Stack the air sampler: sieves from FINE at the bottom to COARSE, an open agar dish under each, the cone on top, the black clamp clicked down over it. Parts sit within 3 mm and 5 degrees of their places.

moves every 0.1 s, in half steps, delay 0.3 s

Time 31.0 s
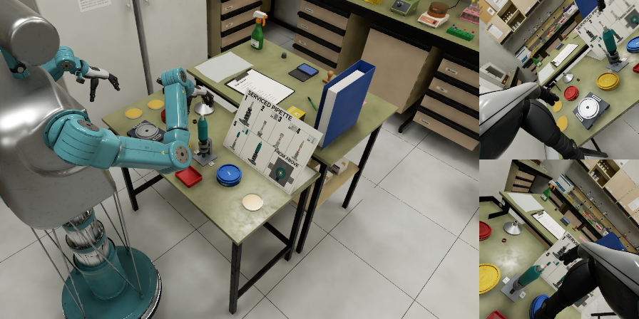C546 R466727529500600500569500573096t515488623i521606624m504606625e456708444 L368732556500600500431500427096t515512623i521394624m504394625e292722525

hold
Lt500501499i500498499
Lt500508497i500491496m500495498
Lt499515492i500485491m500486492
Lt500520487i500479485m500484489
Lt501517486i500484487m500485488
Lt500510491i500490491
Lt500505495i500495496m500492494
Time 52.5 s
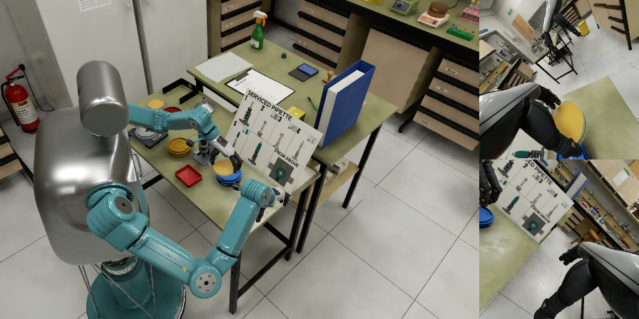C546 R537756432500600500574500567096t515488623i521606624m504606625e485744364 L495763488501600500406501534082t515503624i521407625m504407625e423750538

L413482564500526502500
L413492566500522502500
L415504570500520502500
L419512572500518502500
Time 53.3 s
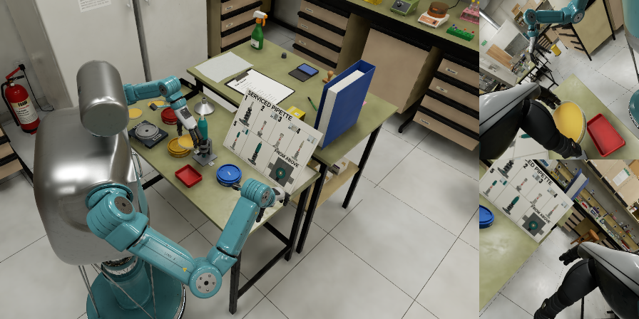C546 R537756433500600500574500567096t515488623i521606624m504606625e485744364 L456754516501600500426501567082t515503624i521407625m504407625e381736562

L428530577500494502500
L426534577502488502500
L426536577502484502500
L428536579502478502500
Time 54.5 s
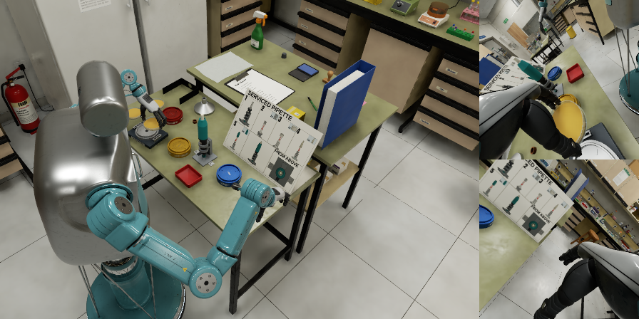C546 R537756432500600500574500567096t515488623i521606624m504606625e485744364 L410775563501600499409501541082t515503624i521407625m504407625e339748532

L483538519
L491528509
L496518504
L498512502
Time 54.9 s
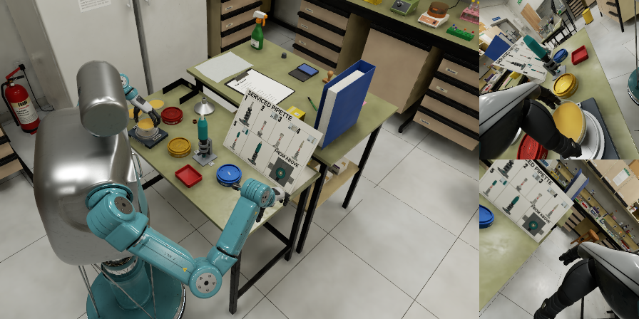C546 R537756432500600500574500567096t515488623i521606624m504606625e485744364 L400785573500600500403500524082t515503624i521407625m504407625e338750526

Lt501485502i498509501m501505500
hold
hold
hold
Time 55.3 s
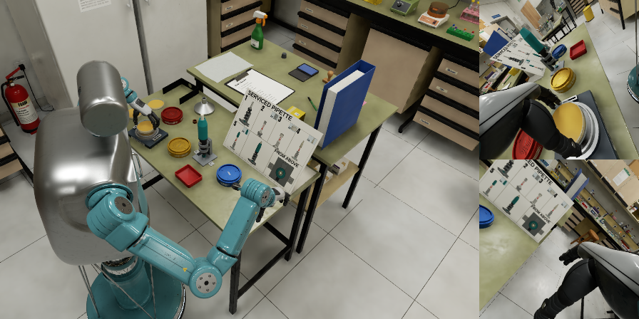C546 R537756432500600500574500567096t515488623i521606624m504606625e485744364 L399790575500600500403500523082t515503624i521407625m504407625e338751525

hold
L500504500
L500508498
L500512498
L500512500
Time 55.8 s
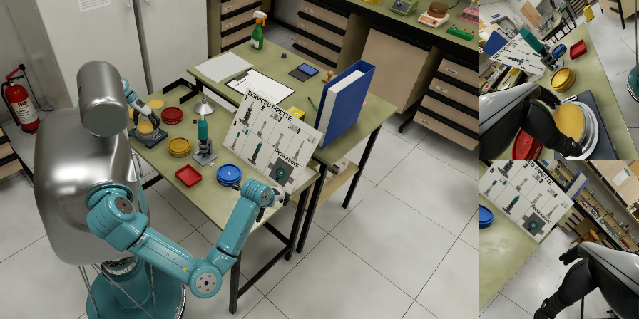C546 R537756432500600500574500567096t515488623i521606624m504606625e485744364 L399790575500600500403500523082t516503625i520407626m504406625e338751525

L500512500
L500510500t499485501i500510500
L500510500
L500508500
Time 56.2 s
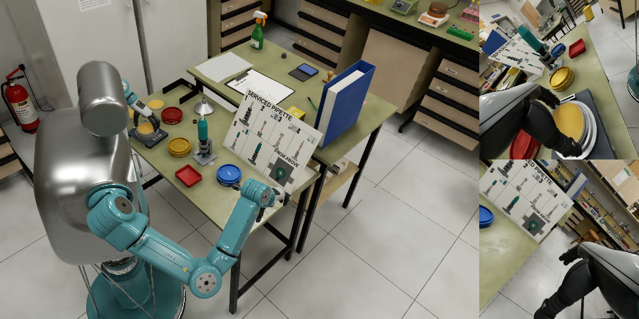C546 R537756432500600500574500567096t515488623i521606624m504606625e485744364 L399792575500600500403500523082t516503625i520407626m504406625e338751525

L500506500
hold
L500500500500500500500
hold
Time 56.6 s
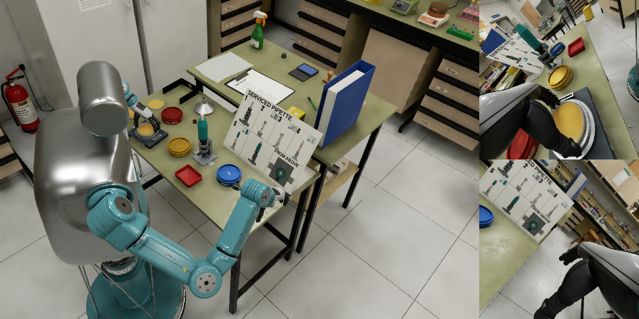C546 R537756432500600500574500567096t515488623i521606624m504606625e485744364 L399794574500600500403500523082t515503624i521407625m504407625e338752524

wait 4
Lt501486501i500508501
L500500500t500494501i500504500m500502500
Lt500501500i499500500m500499500
Lt500501500i500499500
Lt500501500i500498500m500498500
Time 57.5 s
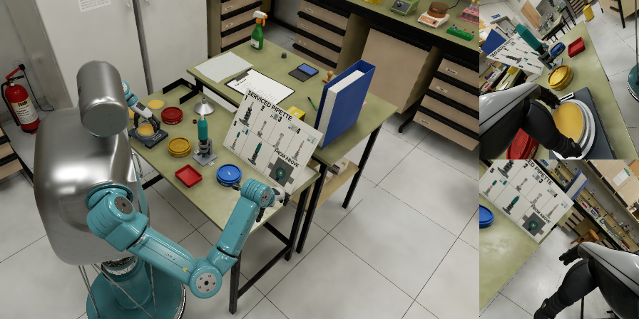C546 R537756432500600500574500567096t515488623i521606624m504606625e485744364 L399794574500600501403500523082t515503624i521407625m504407625e338752524

Lt500501500i500498500m500497500
Lt500503500i500496500m500496500
Lt500509498i500490499m500490500
Lt500513495i500485496m500485497
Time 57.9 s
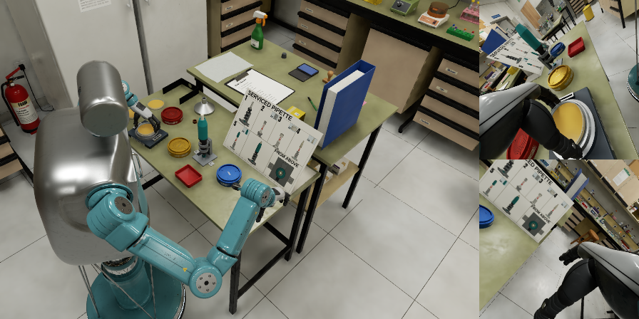C546 R537756432500600500574500567096t515488623i521606624m504606625e485744364 L399794574500600501403500523086t515506624i521405625m504405625e338752524

Lt500514492i500483492m500483493
Lt502513492i500487492m500486492
Lt499507496m500492495
L500498500t500502498
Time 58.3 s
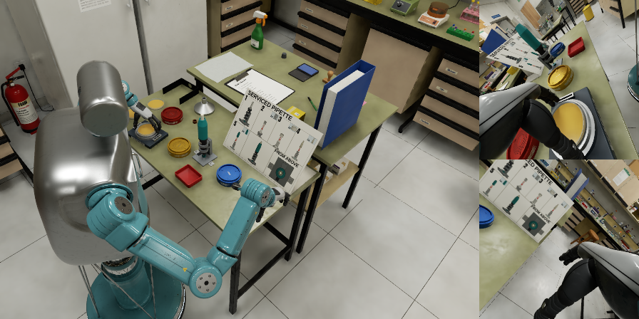C546 R537756432500600500574500567096t515488623i521606624m504606625e485744364 L399794574500600501403500523096t515514622i521395624m504394625e338752524

L500488500
L504478496
L515466481498502500500
L529460462498506500500
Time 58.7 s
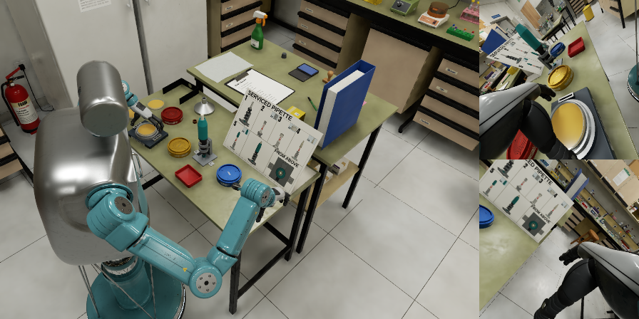C546 R537756432500600500574500567096t515488623i521606624m504606625e485744364 L399794574500600501403500523096t515525616i521382616m504381617e338752524

L546470439500514500500
L560486424500520500500
L566498419498520500500
L568506419498518498500
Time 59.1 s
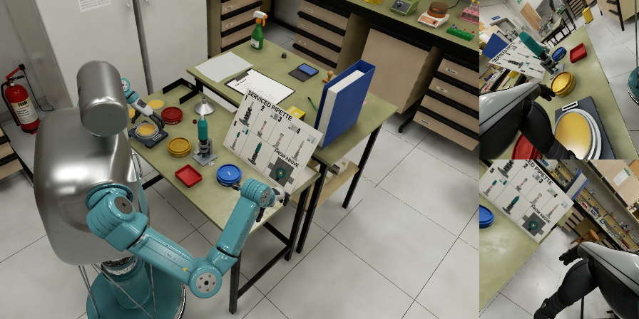C546 R537756433500600500574500567096t515488623i521606624m504606625e485744364 L402787570500600500403500525096t516525615i521382616m504381617e338751525

L568510419498512498500
L568512419498508498500
L572510421500502498500e535530490
L574510423500496498500e543536487
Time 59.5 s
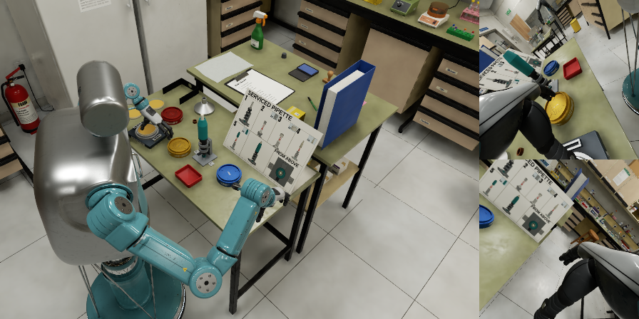C546 R537756432500600500574500567096t515488623i521606624m504606625e485744364 L416786553500600500408500538096t516525615i521382616m504381617e340753525

L576510425498488498500e547538483
L577508427498484498500e556542478
L583506432498478498500e566544471
L587504438500474498500e575544463
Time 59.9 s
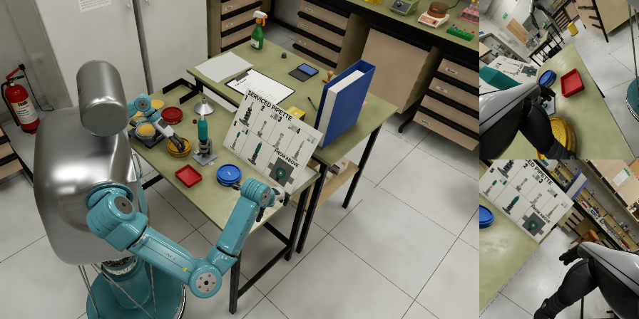C546 R537756432500600500574500567096t515488623i521606624m504606625e485744364 L432788536501600500408500540096t516525615i521382616m504381617e347759523

L590500446500470498500e585542458
L595494455500468498500e595538455
L601488465500466498500e601528461
L602484475500466498500e599512489
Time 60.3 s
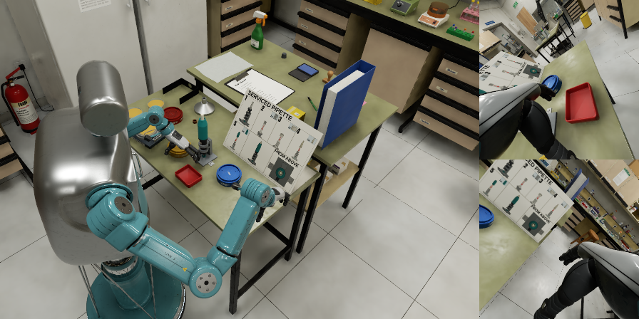C546 R537756433500600500574500567096t515488623i521606624m504606625e485744364 L450790522501600500403501525096t516525615i521382616m504381617e362768518

L601480483500464498500e597498519
L601482491500464498500e596488529
L599492495500466498500e589484522
L591506494500470498500e577480520
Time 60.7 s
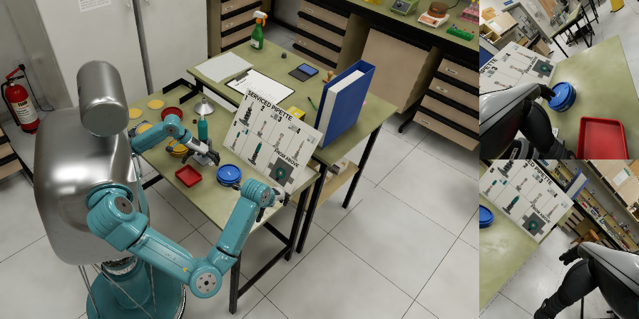C546 R537756432500600500574500567096t515488623i521606624m504606625e485744364 L471788514502600500400502500096t516525615i521382616m504381617e384774511

L566522497500480498500e549482520
L540532501500490498500e519492509
L520532501e502500500
L508528501
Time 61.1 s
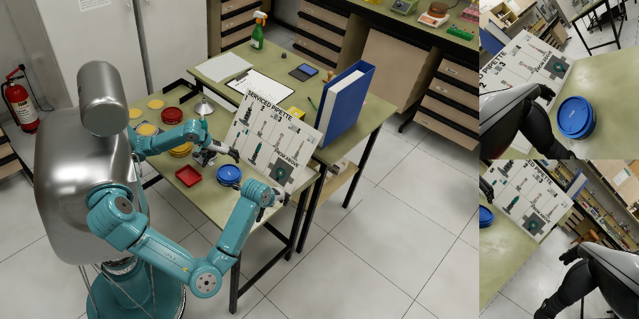C546 R537756432500600500574500567096t515488623i521606624m504606625e485744364 L493786512502600501403502475096t516525615i521382616m504381617e404771516

L502520500
L500512500
L500506500
hold
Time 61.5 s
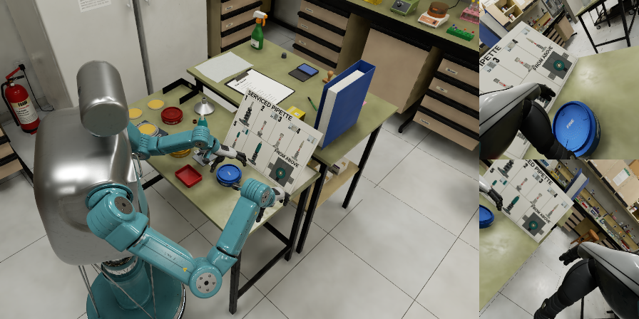C546 R537756432500600500574500567096t515488623i521606624m504606625e485744364 L499792512503600501404503471096t516525615i521382616m504381617e407770517

hold
hold
L500506502
L500514502
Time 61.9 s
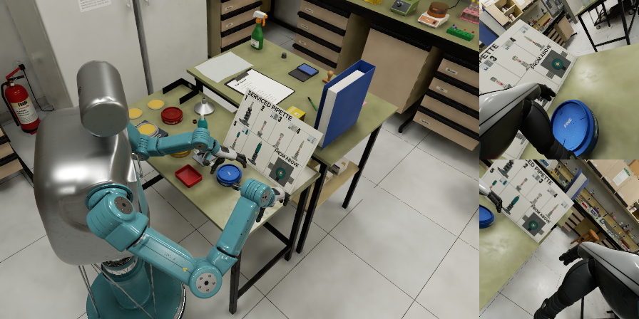C546 R537756432500600500574500567096t515488623i521606624m504606625e485744364 L499794512503600501404503471096t516525615i521382616m504381617e406770517

L500524502
L500532502
L500538502
L500536500
L502528500
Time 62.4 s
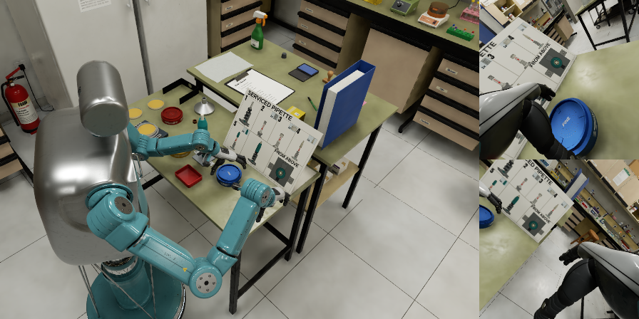C546 R537756432500600500574500567096t515488623i521606624m504606625e485744364 L499796512503600501404503471096t516525615i521382616m504381617e405770517

L502518500
hold
hold
hold
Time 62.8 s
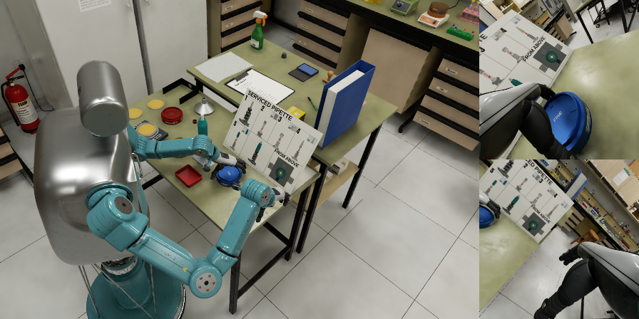C546 R537756432500600500574500567096t515488623i521606624m504606625e485744364 L499804512503600501404503471096t516525615i521382616m504381617e403771516

Lt500497503i500503503m500505504
Lt500496503m500505503
Li500504503m500505503
Lt500497501i500507504m500505503
Lt500498501i500507504m500505503
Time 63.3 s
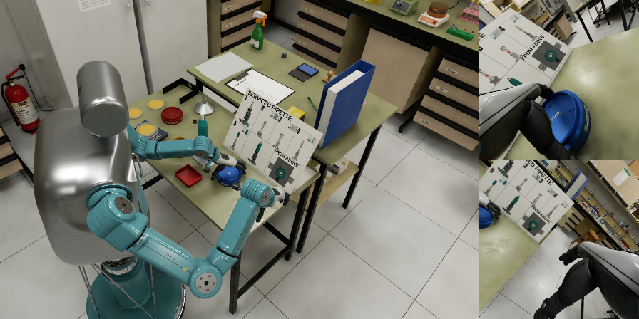C546 R537756432500600500574500567096t515488623i521606624m504606625e485744364 L499805512503600501404503471096t516524616i521382616m504382618e403771516

Lt500498501i500501500m500505503
L498502500t500498502m500505503
Lm500505502
Lt500501500m500505501
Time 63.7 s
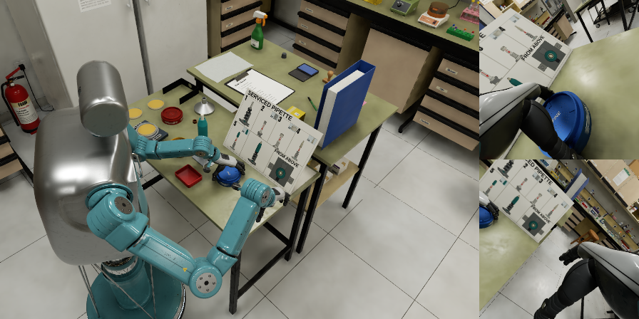C546 R537756432500600500574500567096t515488623i521606624m504606625e485744364 L499805512503600501404503471096t516520618i521387620m504388622e403771516

Lt500499500m500501500
Lt500489503i500504502m500503501
Lt500480505i500510503m500506501
Lt500475505i500514504m500510501
Lt500479504m500512501
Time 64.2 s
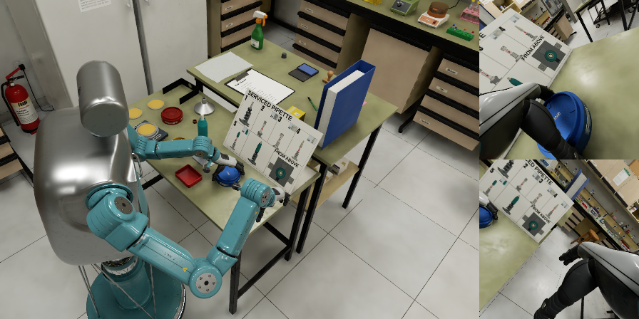C546 R537756432500600500574500567096t515488623i521606624m504606625e485744364 L499805512503600501404503471096t515520619i521387619m504393625e403771516

L502502500
Li499510503
hold
hold
L500490500
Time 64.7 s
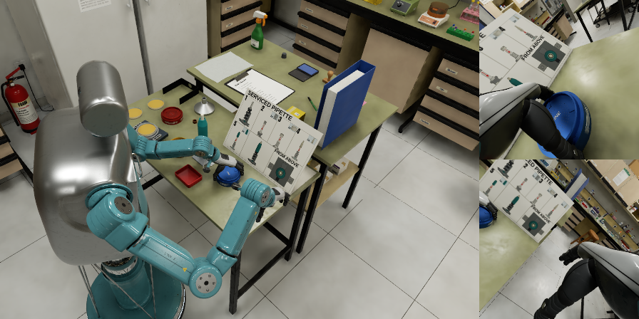C546 R537756432500600500574500567096t515488623i521606624m504606625e485744364 L499805512503600501404503471096t515513622i521391621m504393625e403771516

L500476500
L502448502
L502422506
L503402510
L505392516
L506390527t499482503m501513501
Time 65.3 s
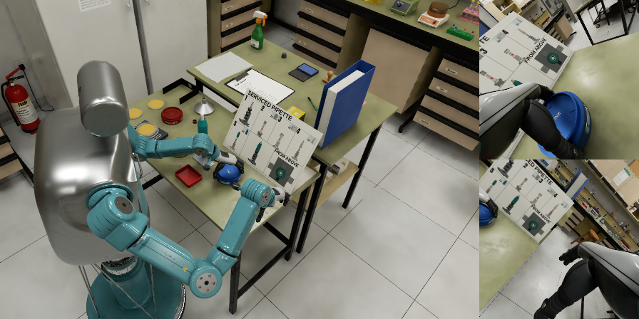C546 R537756433500600500574500567096t515488623i521606624m504606625e485744364 L499801512503600501404503471096t516512622i521391621m504393625e404771516

L507394541500498500500
L510402557
L515414571
L518434586
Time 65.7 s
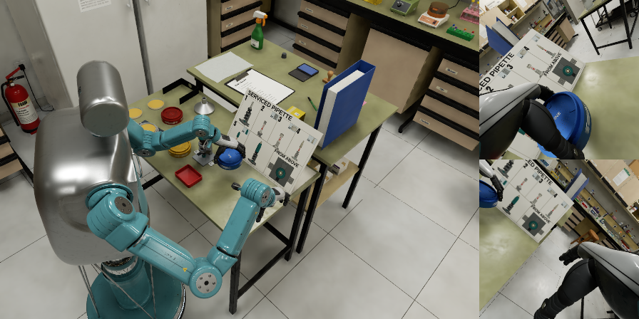C546 R537756432500600500574500567096t515488623i521606624m504606625e485744364 L500777516503600501404503471096t516512622i521391621m504393625e413766520

L517454597
L506472607
L494482610
L470494604
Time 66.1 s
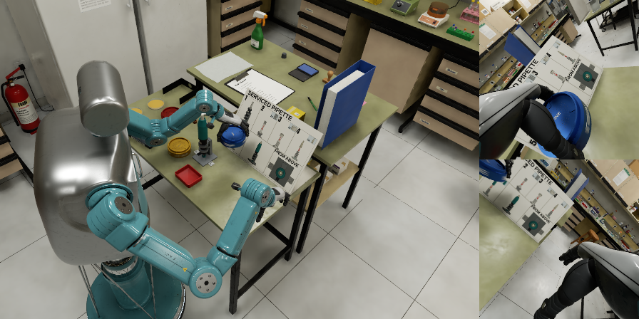C546 R537756432500600500574500567096t515488623i521606624m504606625e485744364 L502759531503600501405503470096t516512622i521391621m504393625e422758529

L447502594502498500500t498483503
L424512577
L411516560
L401522545
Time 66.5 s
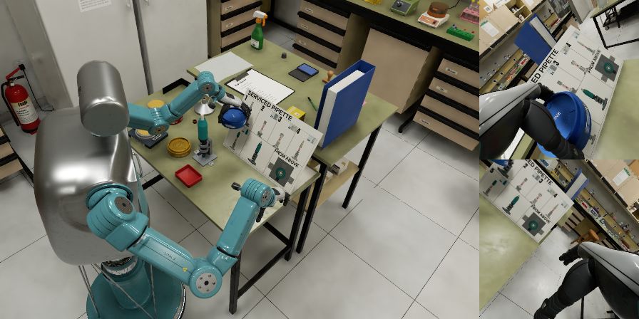C546 R537756433500600500574500567096t515488623i521606624m504606625e485744364 L502755551503600500405503470096t516512622i521391621m504393625e420752539

L395526535
L394528526
L394528522498498502500
L394526519
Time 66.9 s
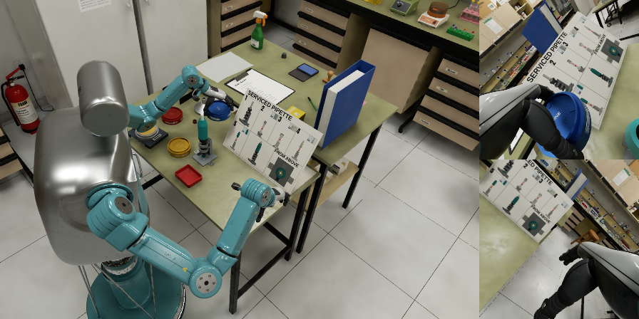C546 R537756433500600500574500567096t515488623i521606624m504606625e485744364 L482759568503600501405504469096t515512622i521391621m504393625e403755545

L393528514
L391528512500498502500e417518460
L391528510e423516452
L391530506e426512447
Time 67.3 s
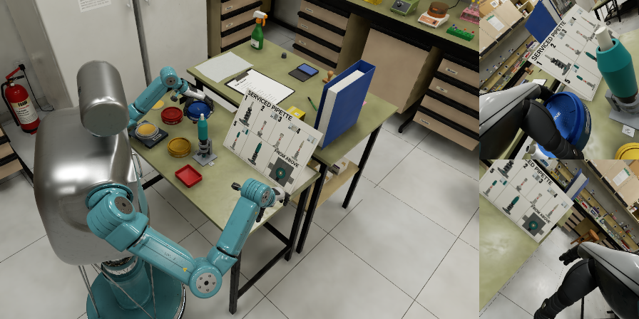C546 R537756433500600500574500567096t515488623i521606624m504606625e485744364 L459765573503600501405504469096t515512622i521391621m504393625e382760542

L391530504500498502500e430508443
L392532502e434506439
L392534500498498504500e438502437
L396540499498498504500e446498438
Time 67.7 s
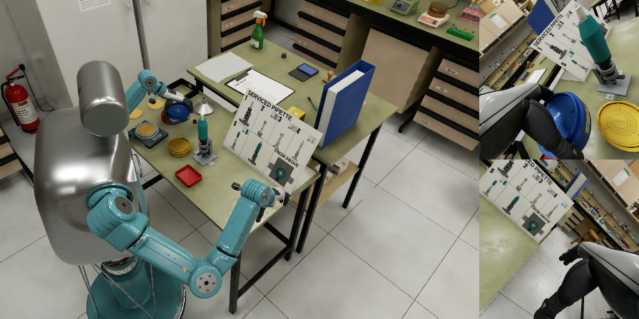C546 R537756433500600500574500567096t515488623i521606624m504606625e485744364 L436771575503600501405504468096t515512622i521391621m504393625e365763532

L404544499500498502500
L424544499
L448540500
L470534500498498502500t499484503m502514502
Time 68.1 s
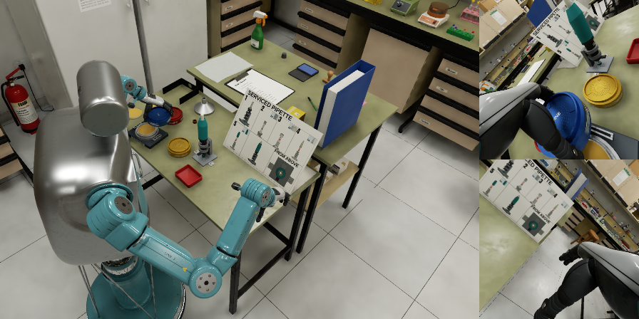C546 R537756433500600500574500567096t515488623i521606624m504606625e485744364 L412778575502600501406503467096t515512622i521391621m504393625e351764518

L484528499
L492520499
L498512500
hold
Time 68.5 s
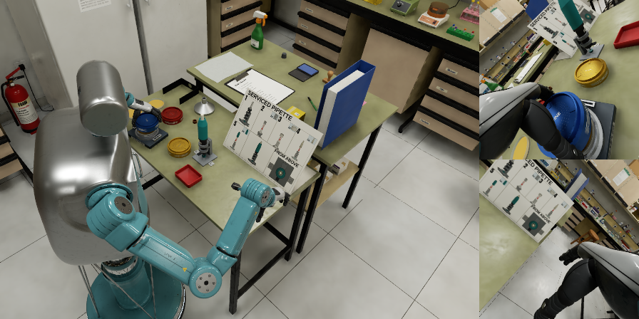C546 R537756433500600500574500567096t515488623i521606624m504606625e485744364 L400787575502600501406502466096t515512622i521391621m504393625e346763509

L500500500
hold
hold
L500500498
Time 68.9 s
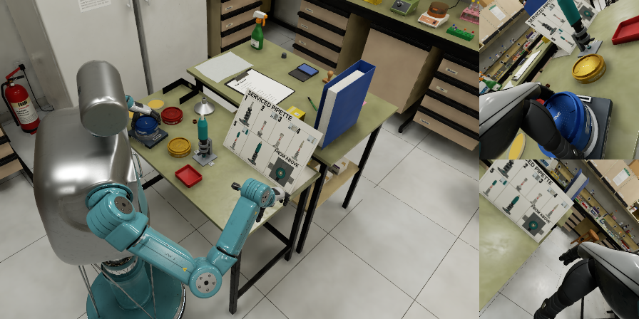C546 R537756433500600500574500567096t515488623i521606624m504606625e485744364 L399790575502600500406502466096t515512622i521391621m505393626e346763508

L498504498
L496506498
L498508498
L500508498
L500508500
L500508500
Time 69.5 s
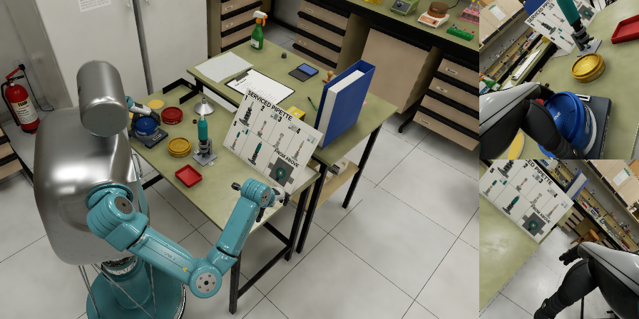C546 R537756433500600500574500567096t515488623i521606624m504606625e485744364 L398791575502600500406502466096t515512622i521391621m505393626e346764507

L500508500
L500508500t500485503i498511503m500514501
L500508500
L500508500
